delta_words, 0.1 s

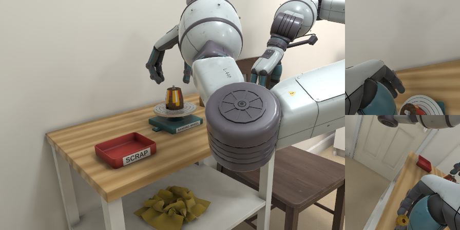R 292 284 911, -1 100 0, -82 -1 -58, 19, tips 22 38 153, 30 79 154, 6 78 154. L -8 190 888, 0 100 0, 94 0 -35, 66, tips 21 -15 153, 30 -101 155, 6 -101 154. Camera 347, -2 34 94, 100 5 0

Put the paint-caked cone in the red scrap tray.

R right 0 close 15t501514497i499491497m500497499 L right 1 down 22 near 1 close 16t500491500i500509500m500508500
